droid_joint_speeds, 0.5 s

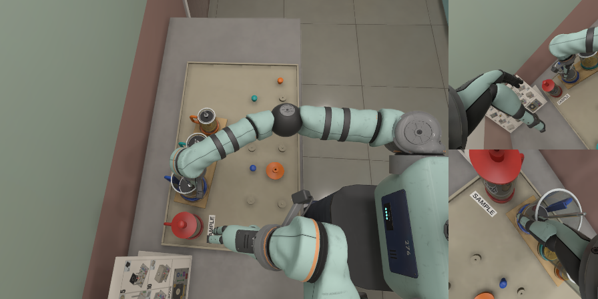R joints 86 29 -61 47 124 -122 77, 566 -126 1010, -68 1 -74, 74 -1 -68, 42, tips 57 73 73, 29 123 78, 6 133 80. L joints 136 50 -88 93 130 -99 102, 469 34 1309, 0 0 -100, -100 0 0, 81, tips 13 10 103, 18 -89 104, 3 -90 105. Torso joints 284. Base. Camera 462 37 1854, 8 -31 -95, -100 -7 -7

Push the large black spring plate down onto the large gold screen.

[0.21, 0.05, -0.01, -0.04, 0.29, -0.27, 0.16, 0.47, 0.000, 0.000, 0.000, 0.000, 0.000, 0.000, 0.000, -0.002, 0.003, 0.00, 0.00, 0.00, 0.00, 0.00, 0.00, 0.00, 0.00, 0.000, 0.000, 0.000, 0.000, 0.000, 0.000, 0.000, 0.000, 0.000, 0.001, 0.000, 0.000, 0.000]
